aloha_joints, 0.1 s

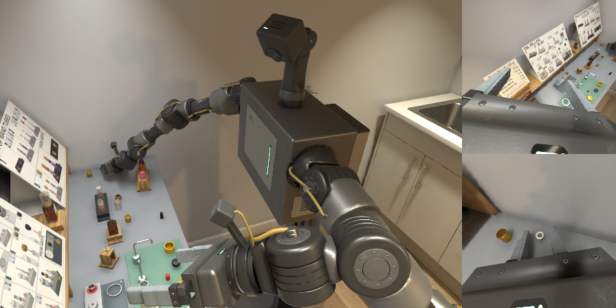R joints 52 48 -93 49 -8 -44 -50, 617 -691 25, 50 -69 -53, -81 -59 0, 36. L joints 13 84 38 128 -68 15 -94, 453 410 558, 77 -49 -42, -63 -69 -36, 110. Torso joints 851. Base. Camera 464 736 978, -27 -79 -55, -95 30 3
[0.231, 1.472, 0.655, 2.233, -1.182, 0.257, -1.639, 1.00, 0.906, 0.843, -1.631, 0.863, -0.145, -0.771, -0.879, 0.33, 0.851, 0.000, 0.000, 0.000]

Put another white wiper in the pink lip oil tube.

[0.231, 1.472, 0.655, 2.233, -1.182, 0.257, -1.639, 1.00, 0.906, 0.843, -1.631, 0.863, -0.145, -0.771, -0.879, 0.00, 0.851, 0.000, 0.000, 0.000]
